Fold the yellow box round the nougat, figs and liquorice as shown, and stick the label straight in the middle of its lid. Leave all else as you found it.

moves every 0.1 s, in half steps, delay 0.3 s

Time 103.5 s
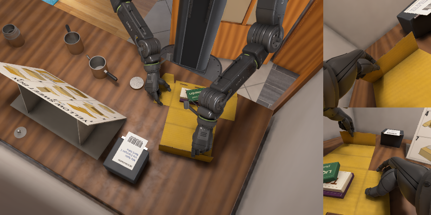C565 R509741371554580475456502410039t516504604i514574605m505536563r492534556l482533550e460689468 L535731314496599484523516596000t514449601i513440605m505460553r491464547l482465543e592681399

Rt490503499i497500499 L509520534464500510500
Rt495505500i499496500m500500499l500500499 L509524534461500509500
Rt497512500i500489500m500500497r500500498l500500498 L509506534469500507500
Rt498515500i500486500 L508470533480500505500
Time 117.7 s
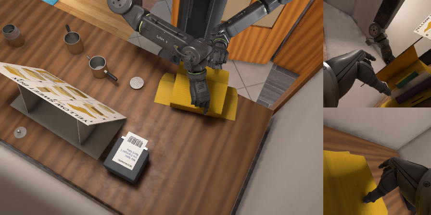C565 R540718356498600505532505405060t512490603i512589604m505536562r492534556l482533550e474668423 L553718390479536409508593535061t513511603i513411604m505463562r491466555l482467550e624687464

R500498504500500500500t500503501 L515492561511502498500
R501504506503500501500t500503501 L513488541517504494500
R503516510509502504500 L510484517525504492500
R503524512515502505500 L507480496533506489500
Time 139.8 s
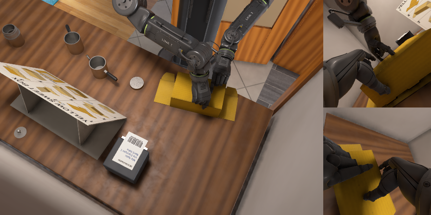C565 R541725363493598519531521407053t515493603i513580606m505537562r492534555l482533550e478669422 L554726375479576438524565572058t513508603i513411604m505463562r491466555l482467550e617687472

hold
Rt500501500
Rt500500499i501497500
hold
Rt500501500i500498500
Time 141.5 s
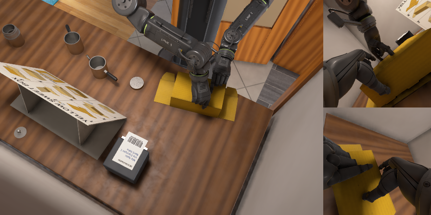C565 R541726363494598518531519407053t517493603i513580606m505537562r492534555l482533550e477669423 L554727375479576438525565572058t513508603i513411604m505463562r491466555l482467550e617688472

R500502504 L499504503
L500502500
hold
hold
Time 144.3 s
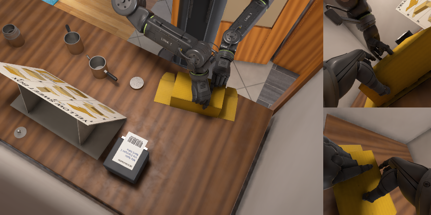C565 R542726364494598517531518407056t517493603i513586605m505537562r492534555l482533550e477670423 L554728375479576438524566572058t513508602i513411604m505463562r491466555l482467550e617688472

Rt499501500 Lt501499500
hold
hold
Lt500499501
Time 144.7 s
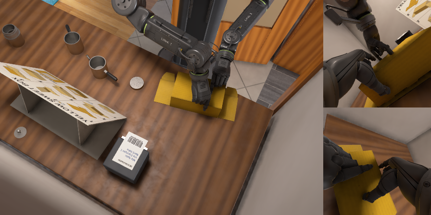C565 R542726364494598517531518407057t517493602i513589604m505537562r492534555l482533550e477670423 L554728375479576438524566572058t513508602i513411604m505463562r491466555l482467550e617688472

R497502502497500499500t499500501
hold
Rt498501500
Rt498501500
hold
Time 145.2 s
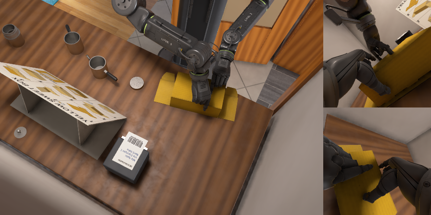C565 R542726364494598517531518406058t516493603i513589604m505537562r492534555l482533550e477670423 L554728375479576438524566572058t513508603i513411604m505463562r491466555l482467550e617688472

Rt498501500
hold
Lt500499500
Rt497501500
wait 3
Rt497501500
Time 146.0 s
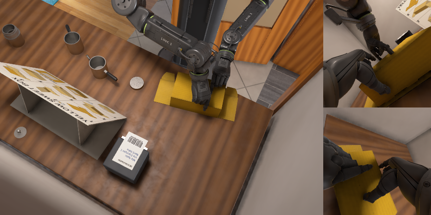C565 R542726364494598517531517406057t515493602i513589604m505537562r492534555l482533550e477670423 L554728375479576438524566572058t513507603i513411604m505463562r491466555l482467550e617688472

hold
hold
Rt497501500
hold
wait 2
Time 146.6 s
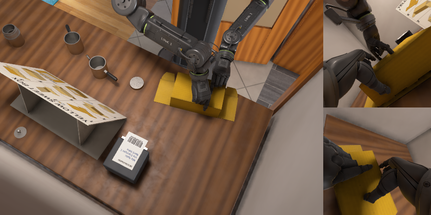C565 R542726364494598517531517406057t514493602i513589604m505537562r492534555l482533550e477670423 L554728375479576438524566572058t513507603i513411604m505463562r491466555l482467550e617688472

Lt499499500
hold
hold
hold
hold
hold
hold
hold
hold
hold
hold
Lt500499500
hold
Rt497500500
hold
hold
hold
hold
hold
hold
hold
hold
hold
hold
hold
hold
hold
hold
hold
hold
hold
Lt501500500
Rt498501500
hold
hold
hold
hold
hold
hold
hold
hold
hold
hold
hold
hold
hold
Rt499501501
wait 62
Rt499500500
hold
hold
hold
hold
hold
hold
hold
hold
hold
hold
hold
hold
hold
hold
hold
hold
hold
hold
hold
hold
hold
hold
hold
hold
hold
hold
hold
hold
hold
hold
hold
Rt500501500
hold
hold
hold
hold
hold
hold
hold
hold
hold
hold
hold
hold
hold
hold
hold
hold
hold
hold
hold
hold
Rt499502501i504500501
Ri505500501
hold
hold
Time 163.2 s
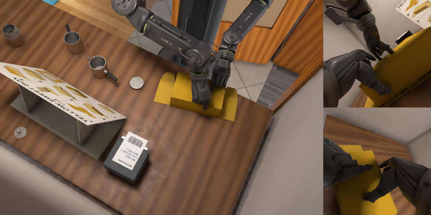C565 R542726364494598517531518406057t514493603i513589604m505537562r492534555l482533550e477670423 L554728375479575438524566571058t514508603i513411604m505463562r491466555l482467550e617688472

Ri500501500
hold
hold
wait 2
R498504504
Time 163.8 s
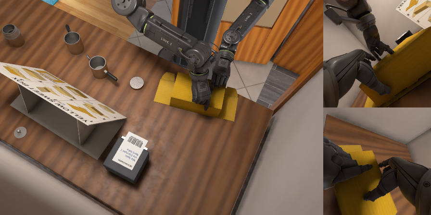C565 R542726364494598517531517406057t514493603i517589604m505537562r492534555l482533550e477670423 L554728375479575438524566572058t514508603i513411604m505463562r491466555l482467550e617688472

Ri501501500
hold
hold
hold
hold
Ri499500500
hold
hold
hold
hold
hold
Lt500499500
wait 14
R498504501
R497504499
R496504498 L500500500
hold
R496504498
R496504498
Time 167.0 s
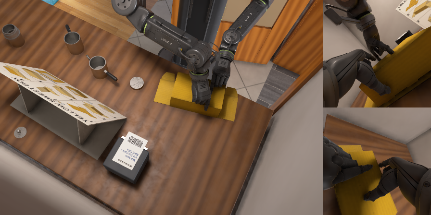C565 R542726364494598517531518406058t514493603i517590604m505537562r492534555l482533550e477670423 L554728375479575438524566571058t514507603i513411604m505463562r491466555l482467550e617688471

hold
hold
Lt499502501
Lt499503501
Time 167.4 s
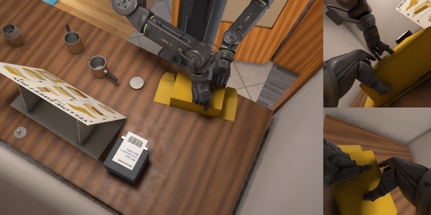C565 R542726363494598517531518406058t514493603i517590604m505537562r492534555l482533550e477669423 L554728375479575438524566572057t514507603i513411604m505463562r491466555l482467550e617688471

Lt499503500
hold
L498498501
hold
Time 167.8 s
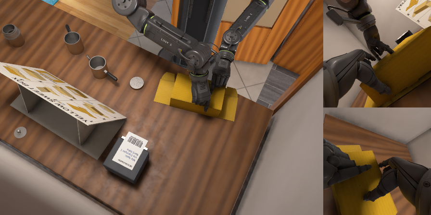C565 R542726363494598517531518406058t514493603i517590604m505537562r492534555l482533550e477669423 L554728374479575438524566572060t513510603i513411604m505463562r491466555l482467550e617688471

L497500499
L499500498
L499500498
L499500498
L499500498
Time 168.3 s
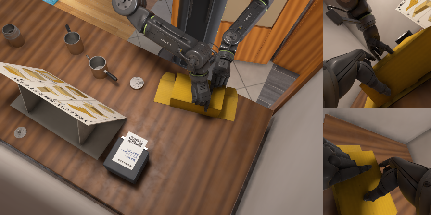C565 R542726363494598517531518406058t514493603i517590604m505537562r492534555l482533550e477669423 L554728374479575438524566571061t513511603i513411604m505463562r491466555l482467550e617688471

R497506502 L497500499
L497500499
hold
hold
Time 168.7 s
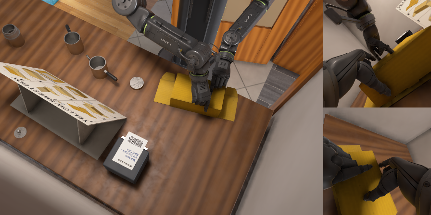C565 R541726363494598517531518407058t514493603i517590604m505537562r492534555l482533550e477669423 L554728374479575438524566571062t513511603i513411604m505463562r491466555l482467550e617688471

Lt500498501
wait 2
L499498498
Lt501497501
L498498497
L498498497
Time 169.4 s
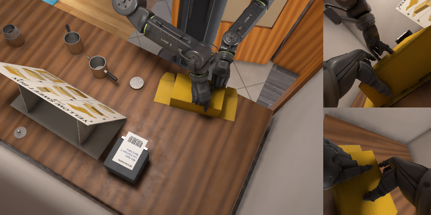C565 R541726363494598517531518407058t514493603i517590604m505537562r492534555l482533550e477669423 L554728374479576438524565572062t512511603i513411604m505463562r491466555l482467550e616688471

L497500495t500496501
hold
L497500495
L497498495t500494502
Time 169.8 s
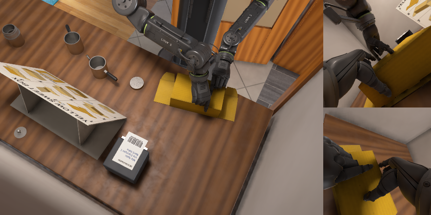C565 R541726363494598517531518407058t514493603i517590604m505537562r492534555l482533550e477669423 L554728373479576438524565572063t513513602i513411604m505463562r491466555l482467550e616689470

Lt500493502
Lt500492502
Lt500491502
Ri501499500
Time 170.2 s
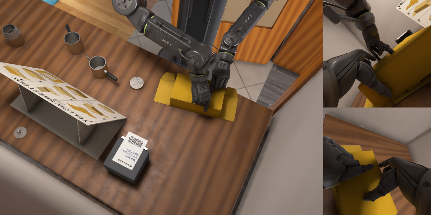C565 R541726363494598517531518407058t514493603i517590604m505537562r492534555l482533550e477669423 L553728373479576438524565572064t513514602i513411604m505463562r491466555l482467550e616689470

Lt500493502
Ri502498501 Lt500495501
Ri502496502 Lt500497500
R499502503i502496502 L500498500
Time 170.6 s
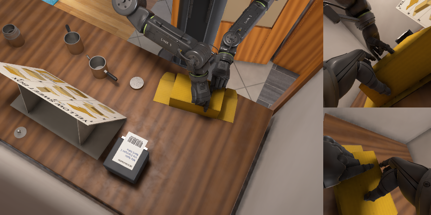C565 R541726362494598517531518406057t513493603i517589604m505537562r492534555l482533550e477669423 L553728372479576438524565572060t513509603i513411604m505463562r491466555l482467550e616689470

R498500501 L499498503t500496500
R498496501 L501498506
R498494501 L501498509
R498494501i499501500 L501498509
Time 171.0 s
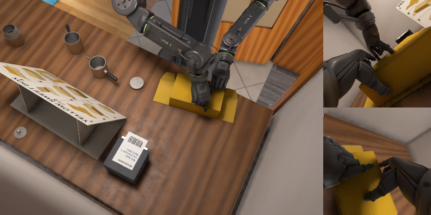C565 R541726362495598516530517406058t513493603i518589604m505537562r492534555l482533550e477669423 L553728372479576438524565572060t513510603i513411604m505463562r491466555l482467550e616689470

Ri497502499
Ri497504498
Ri499502499
Ri501499500
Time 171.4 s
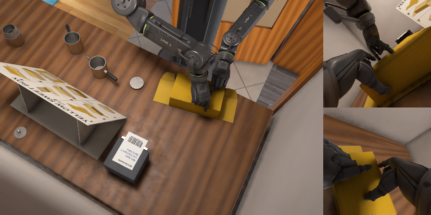C565 R541725362495599516531517406056t513495604i517589604m505537562r492534555l482533550e477669423 L554728373479575438524566571057t513507603i513411604m505463562r491466555l482467550e616688471

Ri501497501
Ri501496502
Ri501496502
Ri501499501
Ri500502499 Lt501500500
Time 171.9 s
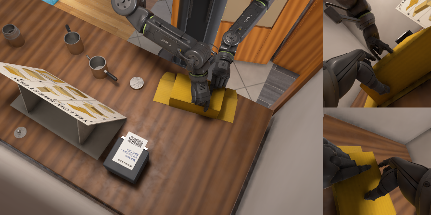C565 R541725362494599516531517406055t513495604i517588604m505537562r492534555l482533550e477669423 L554728373479575438524566572057t513506603i513411604m505463562r491466555l482467550e616688471

Ri500505498
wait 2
Ri500502499 Lt500502501
Ri500501500 Lt499504500
Ri500501500
Rt500499500i497499500
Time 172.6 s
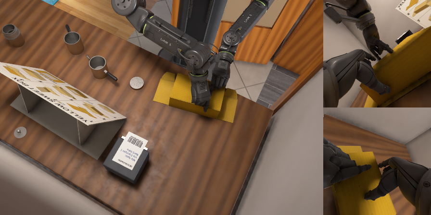C565 R541725362494599516531517406055t513495604i518589604m505537562r492534555l482533550e477669423 L554728373479575438524566571058t513507603i513411604m505463562r491466555l482467550e616688471

R493486504499502498500t500494500i495500500 L510492508504500500500
R484470505498504497500 L522484517509500499500
R468460512497510495500 L540476516517502497500
R450462525495516491500 L551472507526504496500
R429472538493524488500e417508545 L559474493537506496500
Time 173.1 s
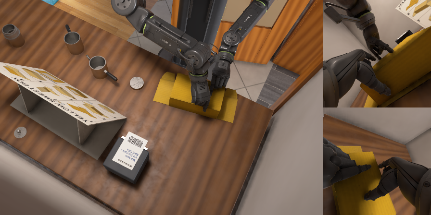C565 R541724362495599516530517406058t513492604i514588604m505537562r492534555l482533550e475669423 L555728374479576439524564573061t513510603i513411604m505463562r491466555l482467550e618687472

R415484549492528484500e405514566 L560478483545508497500
R405500555491532482500e403518584 L555488472549508496500
R401512557489534481500e410520596 L544500464551508495500
R405528555490532483500 L532512455551508495500
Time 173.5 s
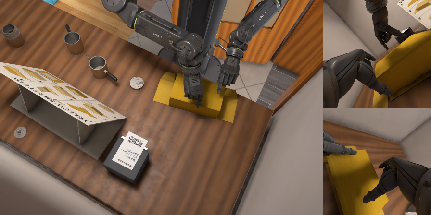C565 R532718366502599512521511403061t513490603i513589604m505537562r492534555l482533550e462670430 L564724375479585453527552581061t512510603i513411604m505463562r491466555l482467550e637680460

R415542549491530485500 L520524448551508495500
R432556538493524488500 L512532446546506496500
R450564530495518491500 L510540450542506496500
R467568520497510495500 L507546461533504497500
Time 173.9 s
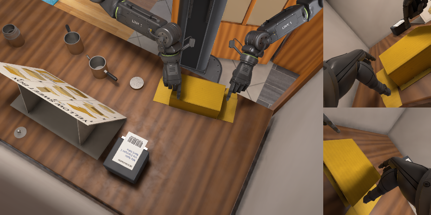C565 R516720375515599504503504400061t513490603i513589604m505537562r492534555l482533550e448674446 L571725369479596481532525591061t512510603i513411604m505463562r491466555l482467550e649669435

R484568512 L504550472522502498500
R494554506499502498500 L501540486514502501500
L499524494
R499510503
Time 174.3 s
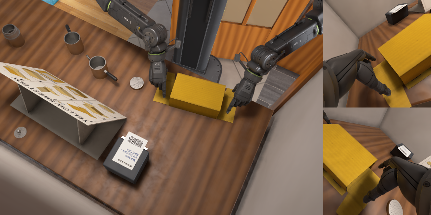C565 R508732379520598500493501400061t513490603i513589604m505537562r492534555l482533550e447677455 L573733361481598504535503594061t512510603i513411604m505463562r491466555l482467550e647667422

hold
hold
hold
L499498503
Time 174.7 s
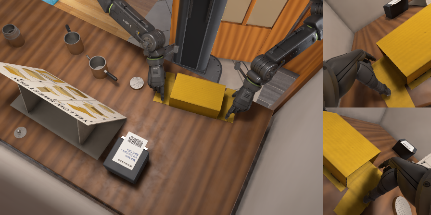C565 R507737379520598500492501400061t513490603i513589604m505537562r492534555l482533550e448678456 L573737360481598509536498593061t512510603i513411604m505463562r491466555l482467550e646668420

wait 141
R495490510496504489500 L513490541496500489500
R491480520493510476500 L527482580491500477500
R487472529492512467500e468490547 L532476609488500472500
R488472531492514463500e467490550 L527476619489500474500
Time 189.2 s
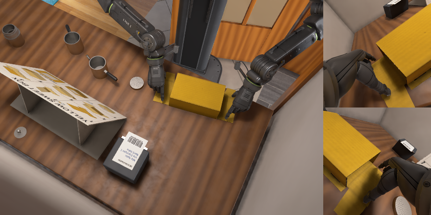C565 R507737379522598499492501400061t513490603i513589604m505537562r492534555l482533550e448678457 L573737361482598508536498593061t512510603i513411604m505463562r491466555l482467550e647667421

R491476528492512463500e473492549 L515484619491502482500
R496482524492510463500 L499492615495504487500
R501484521492508463500 L474500604496506493500
R503488521492508463500 L449506591498508497500
